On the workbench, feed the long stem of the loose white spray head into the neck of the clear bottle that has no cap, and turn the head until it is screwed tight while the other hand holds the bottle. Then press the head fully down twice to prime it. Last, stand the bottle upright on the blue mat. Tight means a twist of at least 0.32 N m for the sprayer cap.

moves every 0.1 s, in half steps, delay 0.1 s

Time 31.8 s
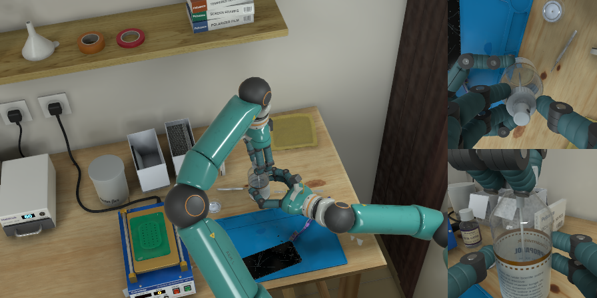C546 R513799502423516562563500578047t500468645i512532646m488532646e629813471 L512780503499600501459499591022t500521645i512481647m488481647e474744443

Lt500486495i500510496m500511496
Lt500477489i500517492m500518492
Lt500474487i500519491m500520491
Lt500474488i500520492
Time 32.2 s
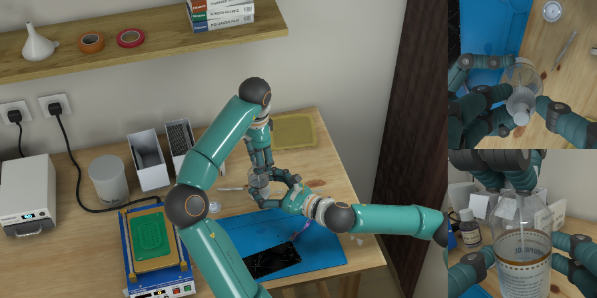C546 R513799502423516562563500578047t500468645i512532646m488532646e629813471 L512780503499600501459499591018t500519645i512483646m488484646e474744443

Lt500475488m500520492
hold
hold
hold
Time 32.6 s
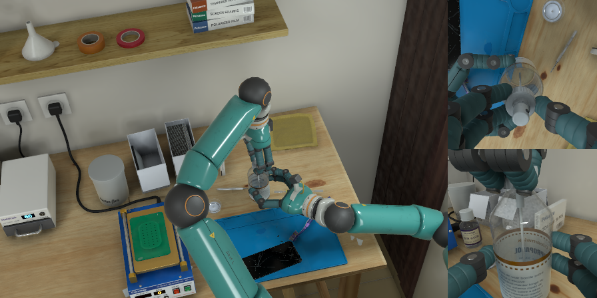C546 R513799502423516562563499578047t500468645i512532646m488532646e629813471 L512780503499600501459499591018t500518645i512483646m488484646e474744443

Rt500530489i500476493m500476493 L500498500500520500500t500473486i500523490m500522490
Rt500532488i500474493m500475493 L500500500500544500500t500471485i500525489m500524489
Rt500533487i500474492m500474492 L500500500500570500500t500470484e490514510
L501500498500588500500
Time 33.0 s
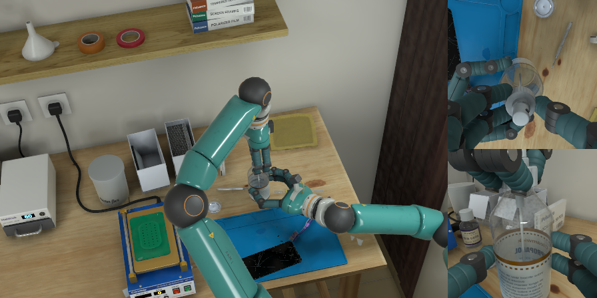C546 R513799502423516562563499578046t500468645i512532646m488532646e629813471 L512780503499600500480499598017t500518645i512483646m488484646e474745443

L500500500500596500500
L503500499500598500500
L502500501500598500500
L501500498500600500500
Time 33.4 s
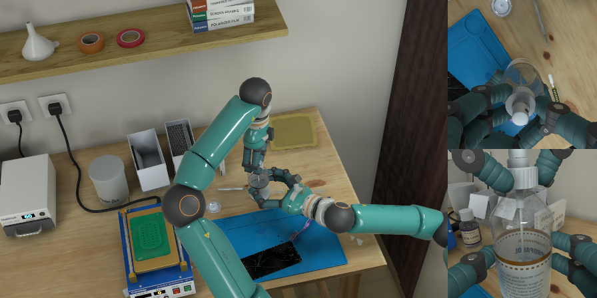C546 R513799502423516562563499578046t500469645i512532646m488532646e629813471 L512780503499600501549500587017t500518644i512483646m488484646e472747445

L501498498500600500500
L501498498500600500500e494516511
L500500500500600500500
L498500499500596500500
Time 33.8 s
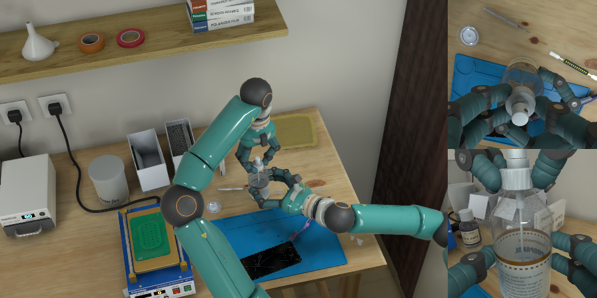C546 R514799502423516562563500578046t500468645i512532646m488532646e629813471 L513780503499600501595500531017t500518644i512483646m488484646e471750447

L501498498500580500500
L501500498500560500500
L500500500500532500500
L500500500500512500500i500527487
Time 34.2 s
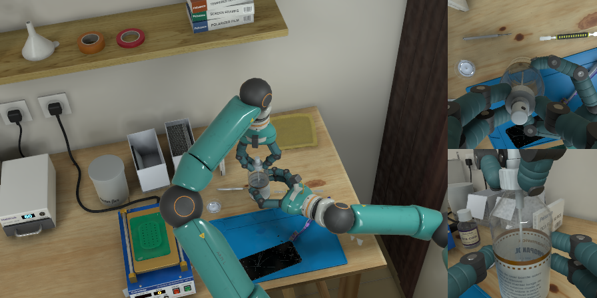C546 R514799502424516563564500577046t500468645i512532646m488531646e629814471 L512780503499600501598501481017t500518644i512482647m488485646e470752448

hold
hold
hold
hold
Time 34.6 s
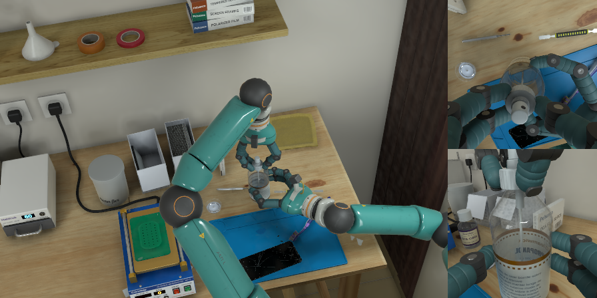C546 R514799502424516563564500577046t500468645i512532646m488531646e629814471 L512780502499600501598501479017t500518644i512482647m488486646e470752448

hold
hold
hold
hold
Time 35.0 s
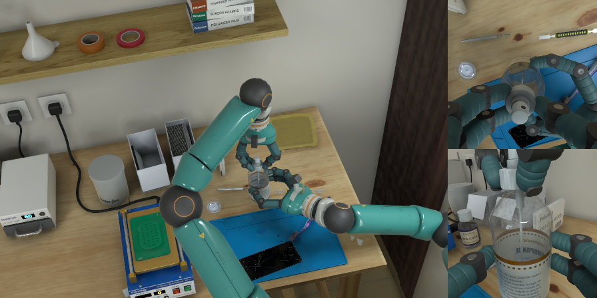C546 R514799502424516563564500577046t500468645i512532646m488531646e629814471 L512780502499600501598501480017t500518644i512482647m488486646e470752448

L500498500500514500500
L500500500500526500500
L500500500500530500500t500471485i500528487m500521491
L500500500500530500500
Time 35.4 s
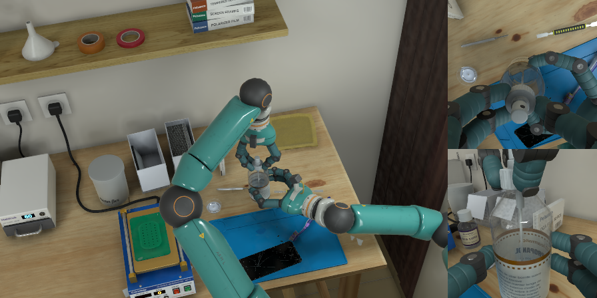C546 R514799502424516563564500577046t500468645i512532646m488531646e629814471 L512780502499600501595501469016t500518644i512481647m488487646e470752449

L500500500500520500500
L502500501500510500500
Rm500476494
hold
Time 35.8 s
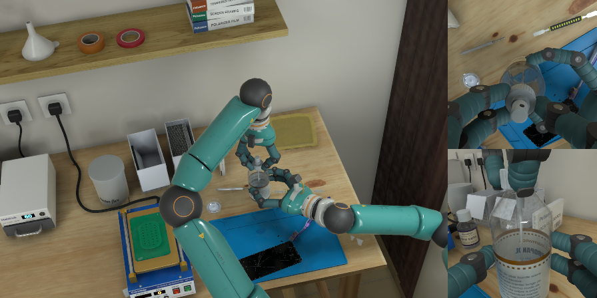C546 R514799502424516563564500577046t500468645i512532646m488531646e629814471 L512780502499600501592501460016t500518644i512481647m488487646e470752449

hold
hold
hold
hold
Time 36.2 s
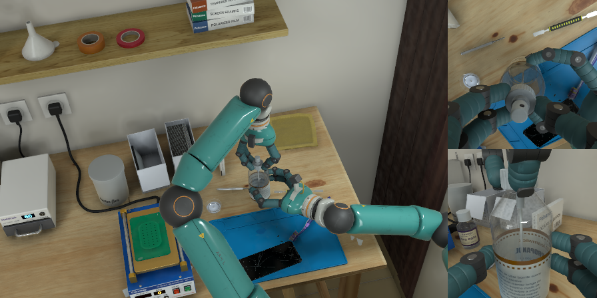C546 R514799503424516563564500577046t500468645i512532646m488531646e628814471 L512780503499600501592501460016t500518644i512481647m488487646e470752449

Li500529486m500518491
hold
Lt500479490i500521491m500513494
Lt500494498i500507498m500504499
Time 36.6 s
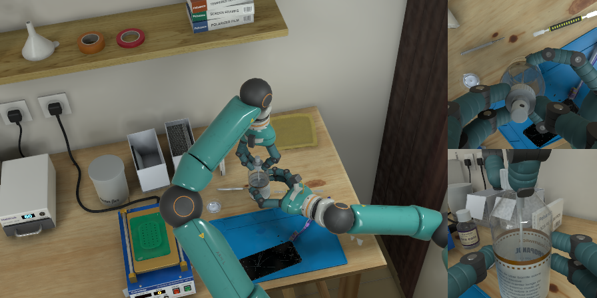C546 R514799502424516563564500577046t500468645i512532646m488531646e628814471 L512780503499600501592501460016t500518644i512481647m488487646e470752449

Lt500501500i500499500m500499500
Lt500502500i500498500m500498500
L500500500t500503500i500498500m500496500
Lt500504500i500498500m500494500
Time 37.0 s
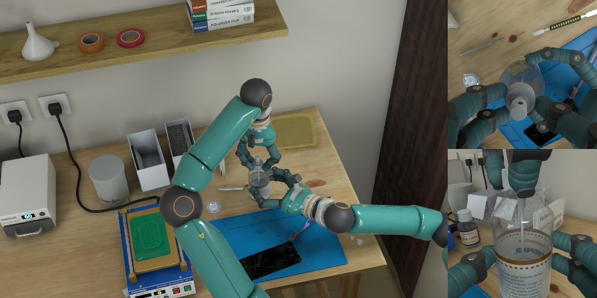C546 R514799502424516563563500577046t500469645i512533646m488532646e629814471 L512780502499600501591501459021t500520645i512477647m488486646e470752449

Lt500511501i500491499m500483500
Lt500509501i500491499m500481500
Li500494499m500481499
L500500500t500503500i500498500m500494500
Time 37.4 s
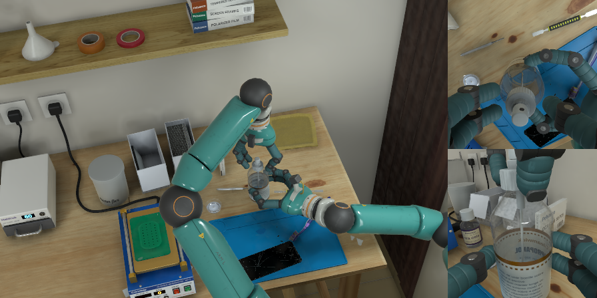C546 R513799502423516562563500578046t500469645i512533646m488532646e629814471 L512780502499600501591501458042t500529645i512470647m488470646e470752449

Li500501500m500501500
Lm500505501
hold
hold
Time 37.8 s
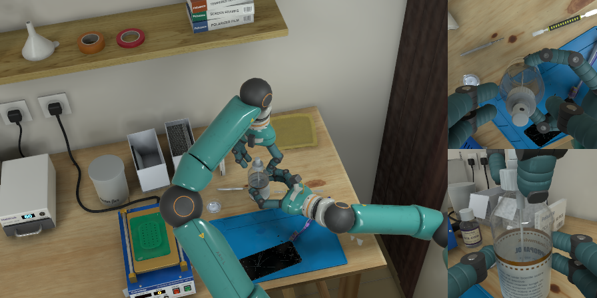C546 R513799502423516562563500578046t500469645i512533646m488532646e629814471 L512780502499600501591501458045t500531645i512470647m488469646e470752449

hold
hold
hold
hold
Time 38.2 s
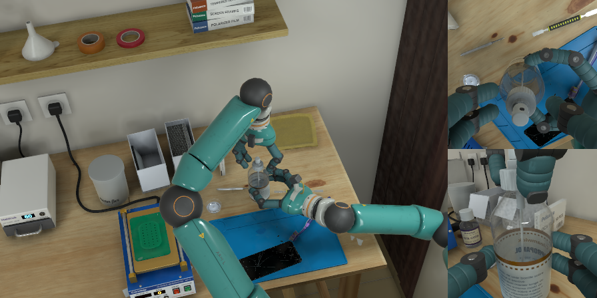C546 R513799502423516562563500578046t500469645i512533646m488532646e629814471 L512780502499600501591501458044t500531645i512470647m488470647e470752449

hold
hold
hold
hold
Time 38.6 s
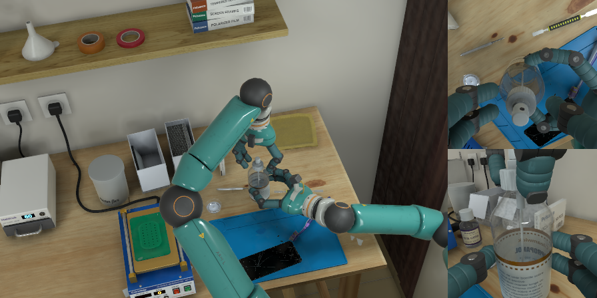C546 R513799502423516562563500578046t500469645i512533646m488532646e629814471 L512780502499600501591501458044t500531645i512470647m488470647e470752449

hold
hold
hold
hold
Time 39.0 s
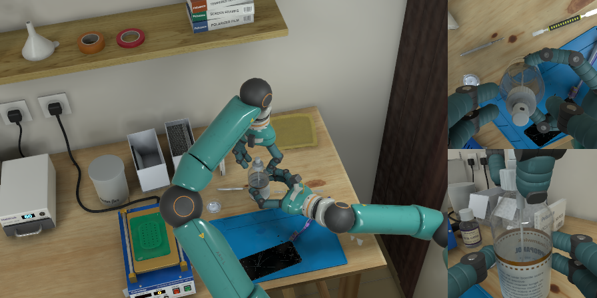C546 R513799502423516562563500578046t500469645i512533646m488532646e629814471 L512780502499600501591501458044t500531645i512470647m488470647e470752449

hold
hold
hold
hold
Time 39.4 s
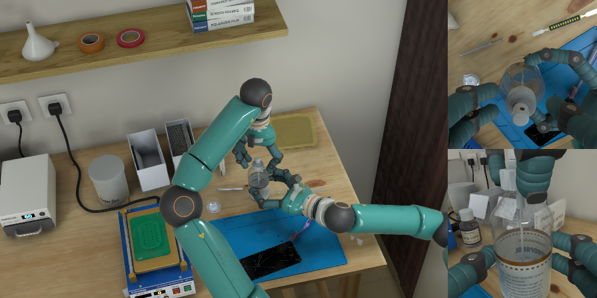C546 R513799502423516562563500578046t500469645i512533646m488532646e629814471 L512780502499600501591501458044t500531645i512470647m488470647e470752449

hold
hold
hold
hold
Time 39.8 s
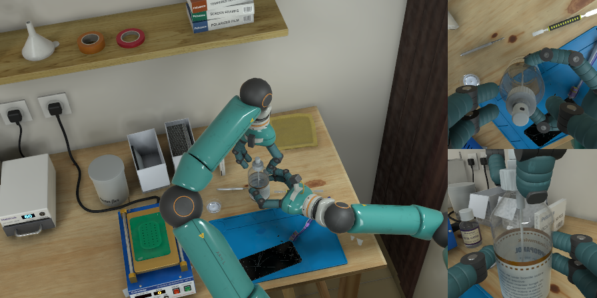C546 R513799502423516562563500578046t500469645i512533646m488532646e629814471 L512780502499600501591501458044t500531645i512470647m488470647e470752449

hold
hold
hold
hold
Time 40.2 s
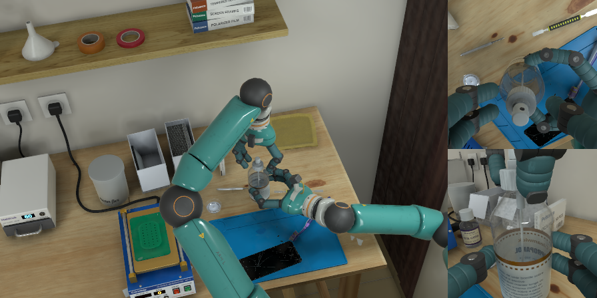C546 R513799502423516562563500578046t500469645i512533646m488532646e629814471 L512780502499600501591501458044t500531645i512470647m488470647e470752449

hold
hold
hold
hold
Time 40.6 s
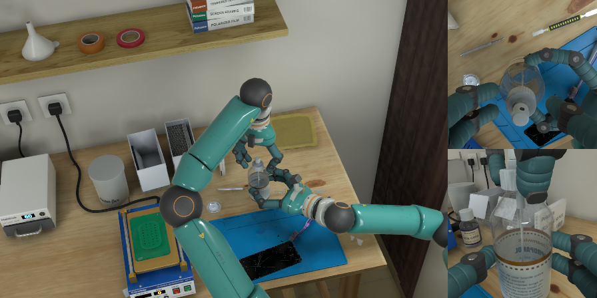C546 R513799502423516562563500578046t500469645i512533646m488532646e629814471 L512780502499600501591501458044t500531645i512470647m488470647e470752449

hold
hold
hold
hold
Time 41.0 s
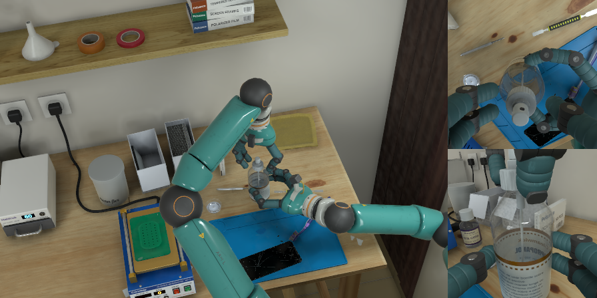C546 R513799502423516562563500578046t500469645i512533646m488532646e629814471 L512780502499600501591501458044t500531645i512470647m488470647e470752449

hold
hold
hold
hold
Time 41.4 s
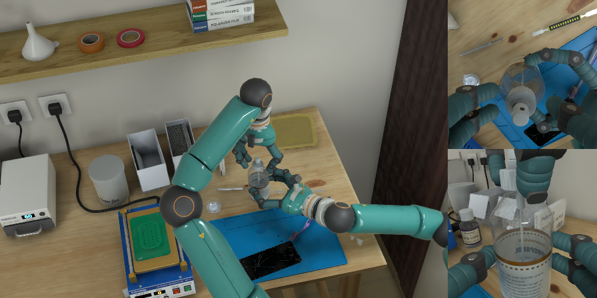C546 R513799502423516562563500578046t500469645i512533646m488532646e629814471 L512780502499600501591501458044t500531645i512470647m488470647e470752449

hold
hold
hold
hold
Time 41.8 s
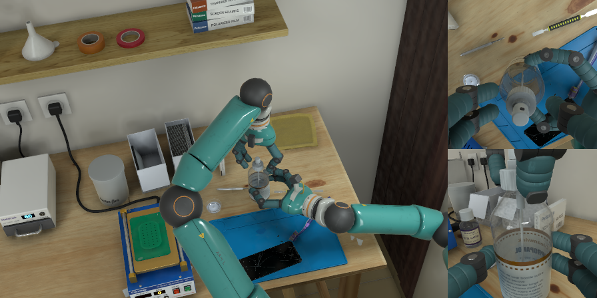C546 R513799502423516562563500578046t500469645i512533646m488532646e629814471 L512780502499600501591501458044t500531645i512470647m488470647e470752449

hold
hold
hold
hold
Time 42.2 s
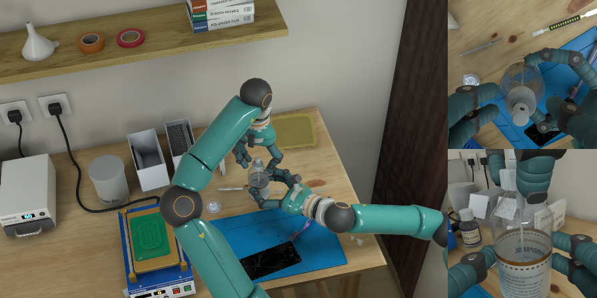C546 R513799502423516562563500578046t500469645i512533646m488532646e629814471 L512780502499600501591501458044t500531645i512470647m488470647e470752449

hold
hold
L500486500
L500470500
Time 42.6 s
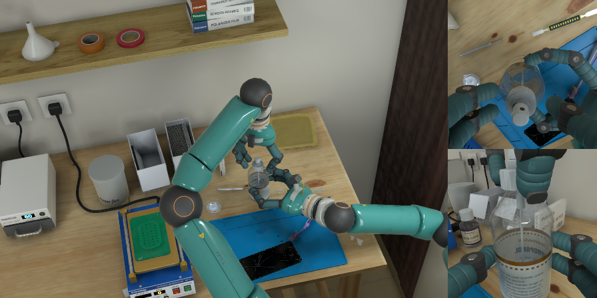C546 R513799502423516562563500578046t500469645i512533646m488532646e629814471 L512780502499600501591501458044t500531645i512470647m488470647e470752449

L500456500
L496450503
Rm500474492 L485460508
L472478515e510486494
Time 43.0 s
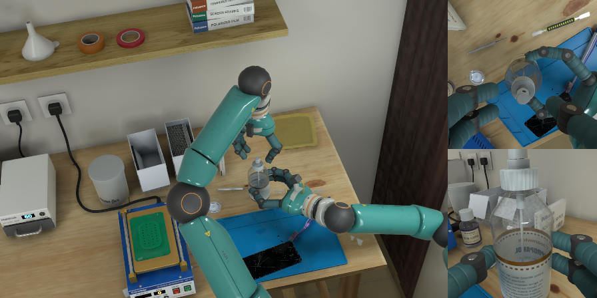C546 R513799502423516562563500578046t500469645i512533646m488532646e629814471 L512771503499600501591501458044t500531645i512470647m488470647e474749449

L466498516e501492494
L473508513
L485518508
L495524502
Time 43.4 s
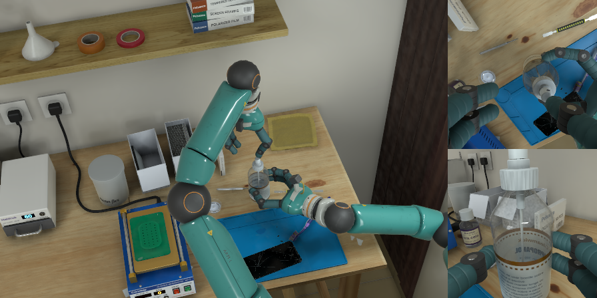C546 R513799502423516562563500578046t500469645i512533646m488532646e629814471 L506770506499600501591501458044t500531645i512470647m488470647e475748448

L500528500
L500530500
L497530501
L497526501t500502501
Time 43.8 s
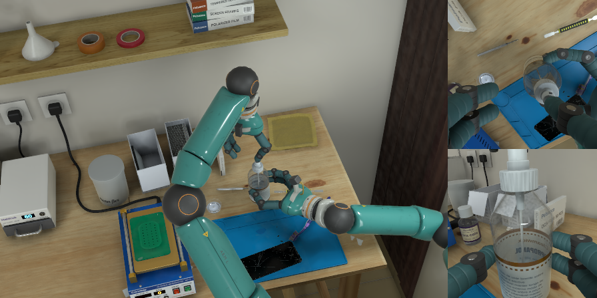C546 R513800502423517562563500578046t500469645i512533646m488532646e629814471 L506775506500600501591500458042t500529644i512470647m488470647e472749448

L497522501t500503502
Lt500504502
Lt500505503
hold
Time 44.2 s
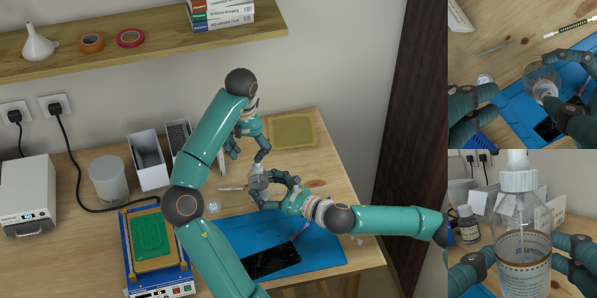C546 R513801502423517562563500578046t500469645i512533646m488532646e629814471 L506775506501600501591499458041t500528644i512470647m488470647e471750448

Lt500506503
hold
Lt500505503
Lt500505503
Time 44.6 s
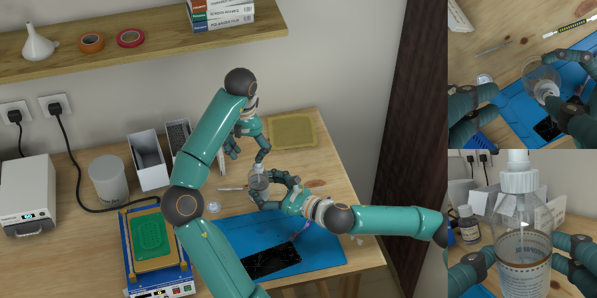C546 R513801502423517562563500578046t500469645i512533646m488532646e629814471 L506775506502600501591499458044t500531645i512470647m488470647e471750448

hold
L497514501
L497504501
L499490502t500500501
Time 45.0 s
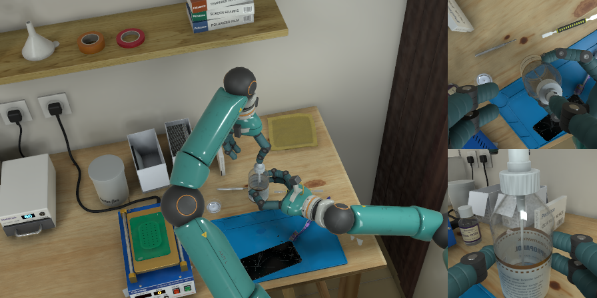C546 R513800502423517562563500578046t500469645i512533646m488532646e629814471 L506774506502600500591498458048t500535647i512470647m488470647e471750448

L499480502t500499500
L501484503t500499500
Lt500499500
L500510500t500499499
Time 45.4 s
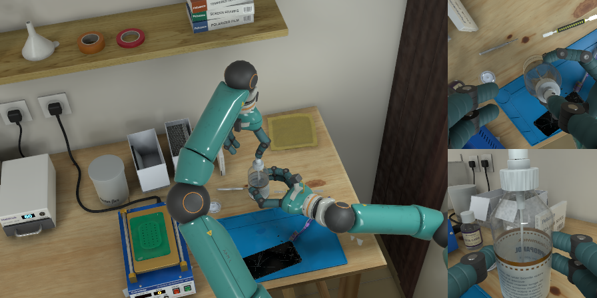C546 R513798502423515562562500578046t500469645i512533646m488532646e629813471 L505770506500600500591500458046t500534647i512470647m488470647e474748448

L501520498t500498499
L500528500
L500532500
L497530501
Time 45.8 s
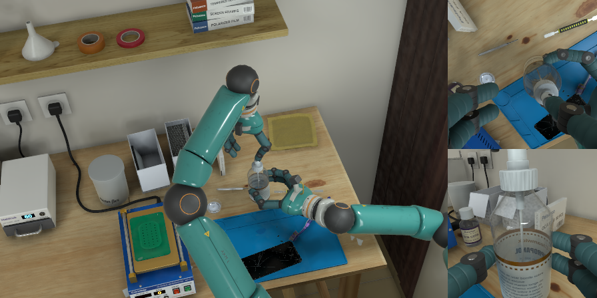C546 R513800502423517562563500578046t500469645i512532646m488532646e629814471 L506774506500600501591500458043t500530645i512470647m488470647e473749448

L497524501
L497520501
Lt500503501
Lt500504502
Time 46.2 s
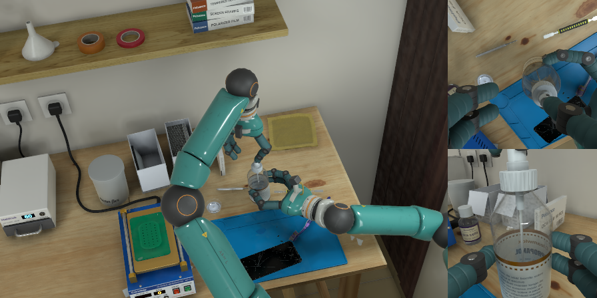C546 R513800502423517562563499578046t500469645i512532646m488532646e629814471 L506776506501600501591500458041t500528644i512470647m488470647e471750447

Lt500505502
hold
Lt500506503
L496520500t500506503
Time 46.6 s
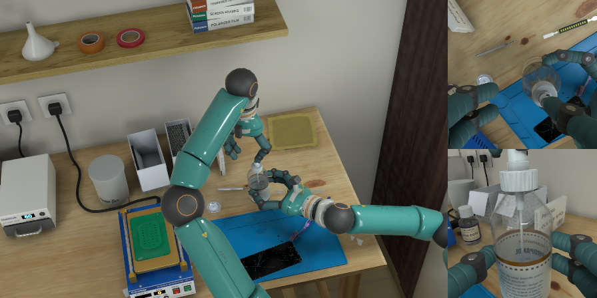C546 R513800502423517562563499578046t500469645i512532646m488532646e629814471 L506775506501600501591499458042t500529644i512470647m488470647e471750447

Lt500507503
L497522501
L497524501
L497524501t500506503
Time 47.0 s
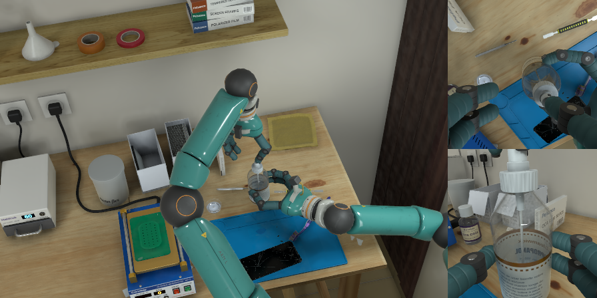C546 R513801502423517562563499578046t500469645i512532646m488532646e629814471 L506776506502600501591499458043t500530645i512470647m488470647e471750447

hold
Lt500507503
hold
hold
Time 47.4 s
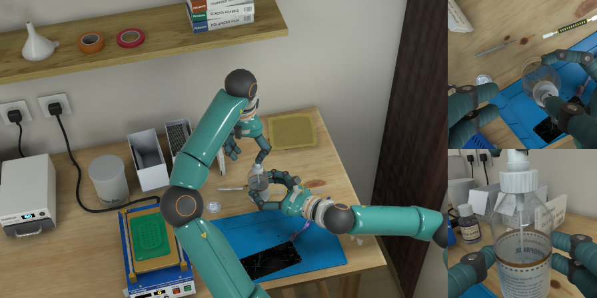C546 R513801502423517562563500578046t500469645i512532646m488532646e629814471 L506776506502600501591499458044t500531645i512470647m488470647e471750447

hold
hold
hold
hold
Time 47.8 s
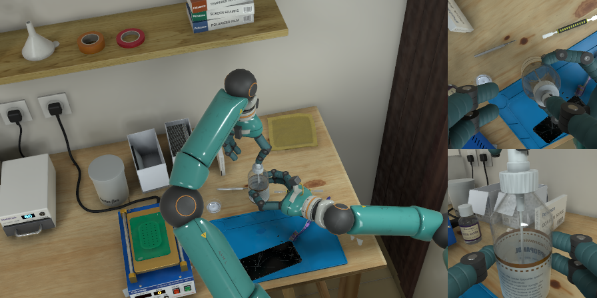C546 R513801502423517562563500578046t500469645i512532646m488532646e629814471 L506776506502600501591499458045t500532646i512470647m488470647e471750447

hold
hold
Lt500505502
hold
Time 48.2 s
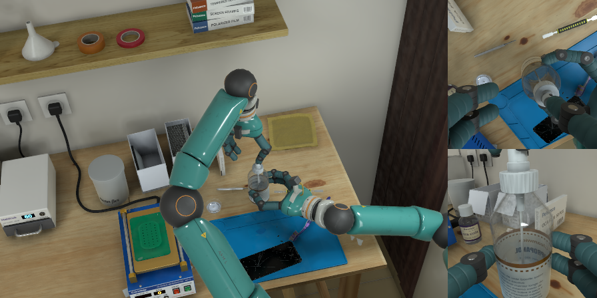C546 R513801502423517562563500578046t500469645i512532646m488532646e629814471 L506776506502600501591498458045t500532646i512470647m488470647e471750447

hold
Lt500504502
hold
hold
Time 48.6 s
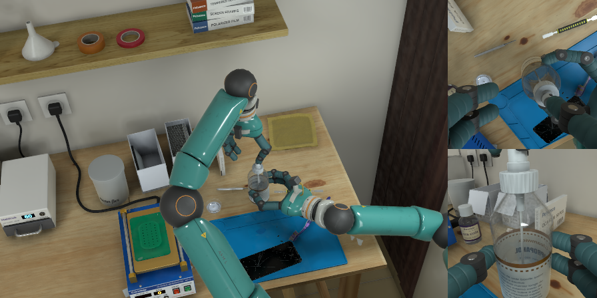C546 R513801502423517562563500578046t500469645i512532646m488532646e629814471 L506776506502600501591498458045t500532646i512470647m488470647e471750447

Lt500504502
hold
Lt500503502
hold
